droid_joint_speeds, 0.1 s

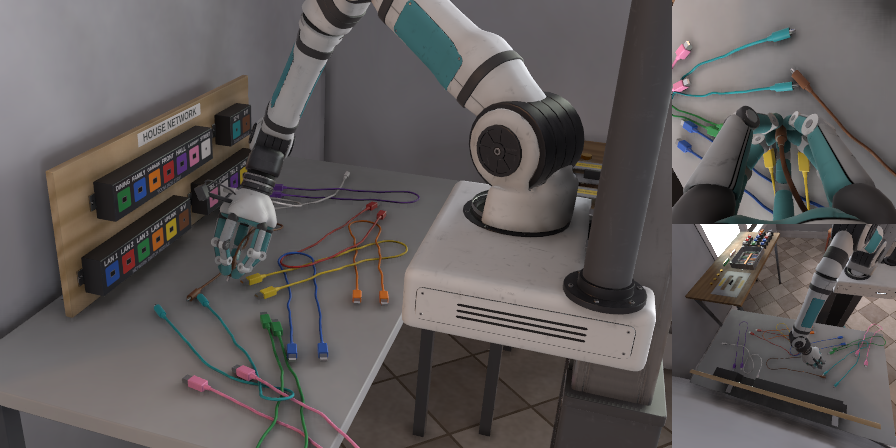R joints 28 51 99 42 49 40, 562 -119 49, 10 52 -85, -16 -83 -53, 6, tips 0 -15 145, 10 -3 147, 5 6 143, -6 7 142, -12 -2 147. Torso joints 731. Base. Camera -10 988 707, 29 -86 -41, -94 -33 3

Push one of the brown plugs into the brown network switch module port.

[0.05, -0.37, 0.13, -0.05, 0.24, 0.19, 0.98, 0.000, 0.019, -0.022, -0.029, 0.012, -0.039, -0.012, -0.019, -0.023, 0.016, -0.013, -0.033, 0.020, 0.006, -0.039, 0.002, 0.000, 0.000, 0.00]
